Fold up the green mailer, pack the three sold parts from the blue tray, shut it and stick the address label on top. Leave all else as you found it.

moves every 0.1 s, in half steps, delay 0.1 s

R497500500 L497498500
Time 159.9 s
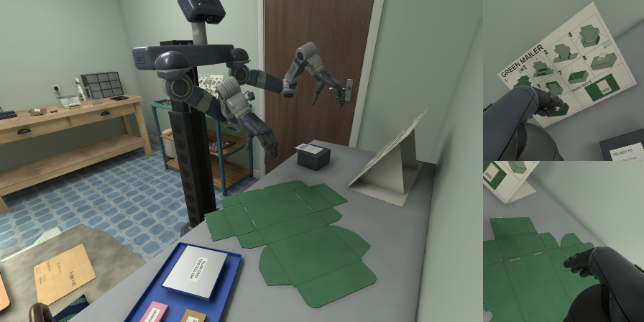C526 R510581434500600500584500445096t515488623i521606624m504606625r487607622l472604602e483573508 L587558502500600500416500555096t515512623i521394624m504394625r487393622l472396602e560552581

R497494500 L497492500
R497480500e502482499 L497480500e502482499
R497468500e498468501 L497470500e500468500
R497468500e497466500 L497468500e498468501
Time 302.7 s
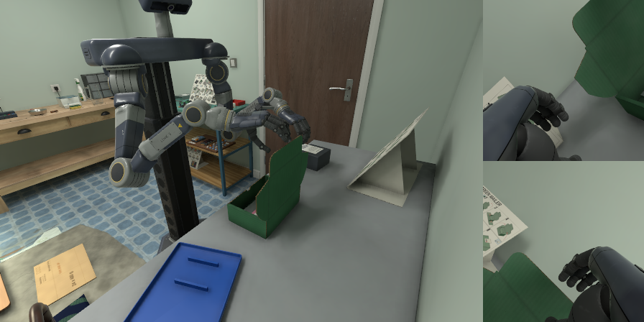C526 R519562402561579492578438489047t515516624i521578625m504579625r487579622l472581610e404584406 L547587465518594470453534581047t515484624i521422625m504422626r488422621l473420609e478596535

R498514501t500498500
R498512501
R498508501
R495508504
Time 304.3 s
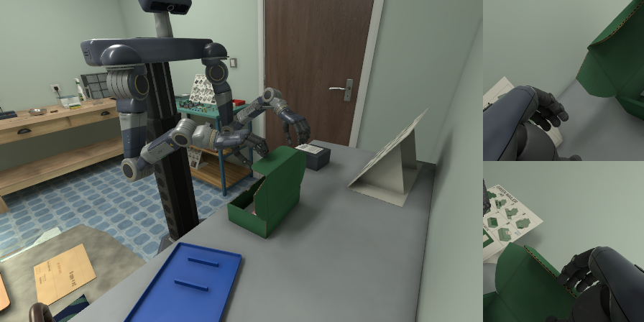C526 R506580412562578492577437490043t515516624i522572625m504575625r487579622l472580610e394597448 L547587465518594470453534581047t515484624i521422625m504422626r488422621l473420609e478596535

R507546492i499504501
R503520495i500505500m500498500
R491484505m500504501
R486456508m500506501r500497500
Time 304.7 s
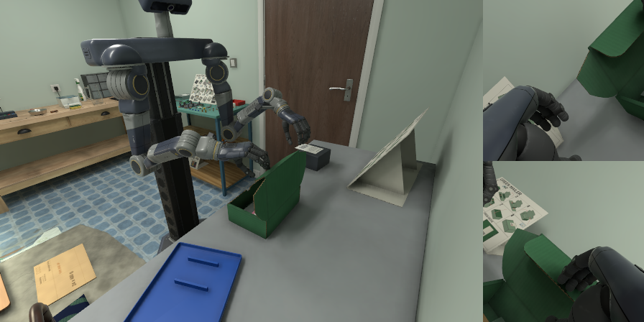C526 R507586411562578492578438490043t515516624i521577625m504572624r487581622l472580610e395597449 L547587465518594470453535581047t515484624i521422625m504422626r488422621l473420609e478596535

R492438503m500505501
R501436494502502506500m500503500
R507440479503506513500m500502500
R509446470505510522500
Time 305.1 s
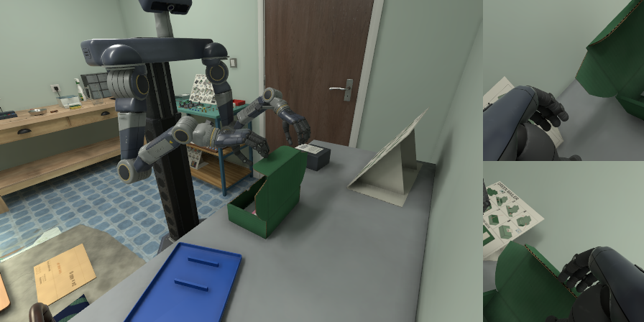C526 R506574410558581492580441489047t515516624i521578625m504578625r487578622l472580610e395592423 L547587465518594470453535581047t515484624i521422625m504422626r488422621l473420609e478596535

R509452463507514528500m500499500
R505458455507514528500m500499500
R499466447505512526500
R491478433503510520500
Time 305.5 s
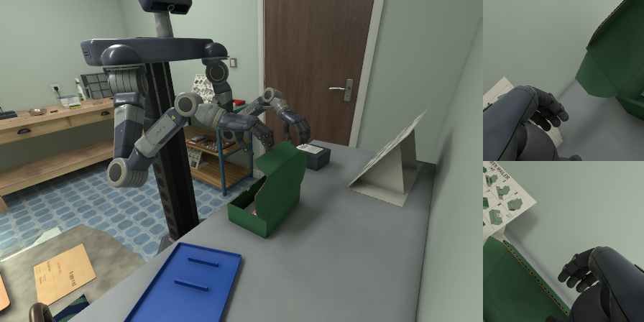C526 R507564401539591491589460478047t515516624i521578625m504578625r487578622l472580610e407577399 L547587465518594470453534581047t515484624i521422625m504422626r488422621l473420609e478596535

R479492415e484472470
R474504403 L504496489
R477512401 L515492468
R493522404 L531488442
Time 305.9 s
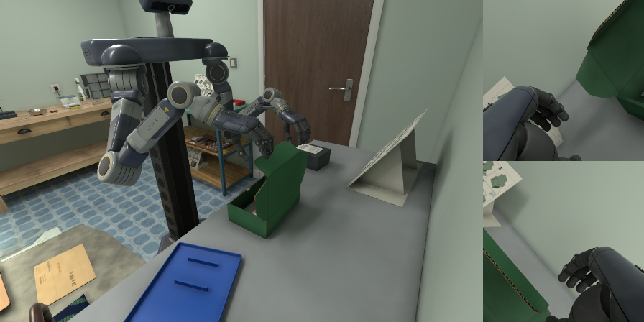C526 R503563382533594491591466475047t515516624i521578625m504578625r487578622l472580610e402574394 L548586463518594470453535581047t515484624i521422625m504422626r488422621l473420609e482595535

R511532407 L542484421500498500500
R525540416 L546482410
R533550428 L548486409
R532560454e516498500 L543496412
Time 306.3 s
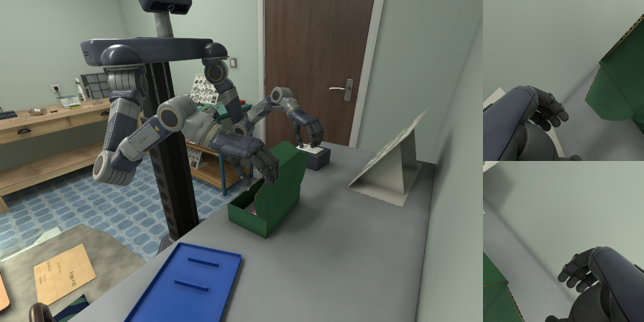C526 R506571361533594491591466475047t515516624i521578625m504578625r487578622l472580610e403572393 L558583445517594471453534581047t515484624i521422625m504422626r488422621l473420609e501588530

R526570485e507512512 L536508420
R517562512 L520512438
R508536527 L494510464
R504512528 L483504485
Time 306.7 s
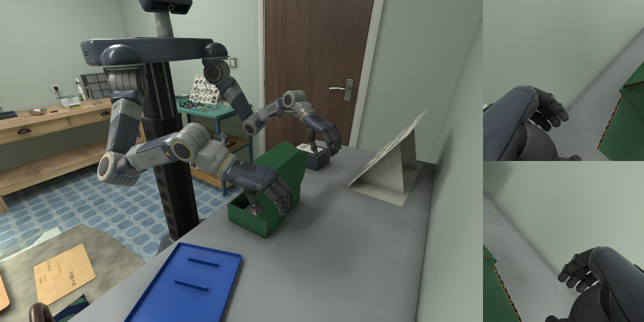C526 R512585358533594491591466475047t515516624i521578625m504578625r487578622l472580610e404575396 L564585429517594471452534581047t515484624i521422625m504422626r488422621l473420609e508584523

R500502516 L489502496
hold
L498500501
hold
